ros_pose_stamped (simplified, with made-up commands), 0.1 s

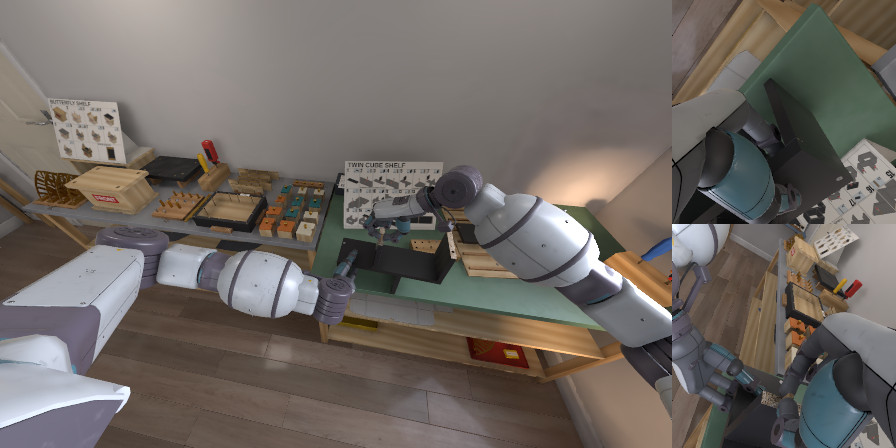R 588 -45 257, 2 9 -100, 26 96 9, 0, tips 24 47 133, 28 69 135, 8 56 79. L 597 32 126, 97 -26 0, 0 0 100, 9, tips 22 -41 154, 32 -69 154, 7 -70 155. Base. Camera 132 13 754, 70 12 -71, 17 -99 0
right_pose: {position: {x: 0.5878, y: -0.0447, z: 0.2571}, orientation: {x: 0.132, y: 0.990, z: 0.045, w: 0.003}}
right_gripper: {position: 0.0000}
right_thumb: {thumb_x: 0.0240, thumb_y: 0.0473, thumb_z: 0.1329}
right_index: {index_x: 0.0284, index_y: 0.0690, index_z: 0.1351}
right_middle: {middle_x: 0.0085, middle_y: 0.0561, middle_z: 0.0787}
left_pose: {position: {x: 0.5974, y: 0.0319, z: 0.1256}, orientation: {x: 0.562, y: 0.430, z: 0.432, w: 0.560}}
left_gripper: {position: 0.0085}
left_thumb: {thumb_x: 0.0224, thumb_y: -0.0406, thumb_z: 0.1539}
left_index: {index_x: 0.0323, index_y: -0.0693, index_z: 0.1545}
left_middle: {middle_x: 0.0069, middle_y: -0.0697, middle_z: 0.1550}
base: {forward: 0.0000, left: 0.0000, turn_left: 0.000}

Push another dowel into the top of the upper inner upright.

right_pose: {position: {x: 0.5875, y: -0.0441, z: 0.2580}, orientation: {x: 0.132, y: 0.990, z: 0.045, w: 0.003}}
right_thumb: {thumb_x: 0.0245, thumb_y: 0.0493, thumb_z: 0.1319}
right_index: {index_x: 0.0293, index_y: 0.0666, index_z: 0.1341}
right_middle: {middle_x: 0.0085, middle_y: 0.0561, middle_z: 0.0786}
left_pose: {position: {x: 0.5965, y: 0.0317, z: 0.1250}, orientation: {x: 0.562, y: 0.430, z: 0.431, w: 0.560}}
left_gripper: {position: 0.0000}
left_thumb: {thumb_x: 0.0250, thumb_y: -0.0767, thumb_z: 0.1397}
left_index: {index_x: 0.0293, index_y: -0.0490, index_z: 0.1454}
left_middle: {middle_x: 0.0071, middle_y: -0.0549, middle_z: 0.1473}
base: {forward: 0.0000, left: -0.0001, turn_left: 0.000}
